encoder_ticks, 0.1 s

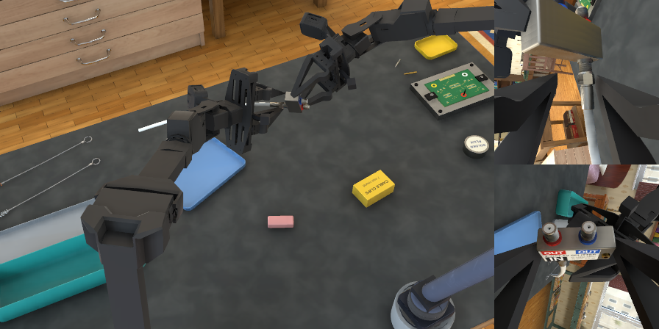R joints 39 25 85 80 55 -22, 399 9 203, -12 93 -34, -23 30 92, 54. L joints 38 16 102 92 36 -6, 423 38 187, 22 -91 -36, -30 29 -91, 30. Camera -284 455 1007, 57 -28 -77, -48 -88 -4
2486,2334,3013,2953,2672,1795,54,2478,2225,3213,3099,2453,1977,30

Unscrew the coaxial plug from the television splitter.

2471,2364,3054,3127,2736,1739,44,2488,2222,3300,3393,2493,1644,30
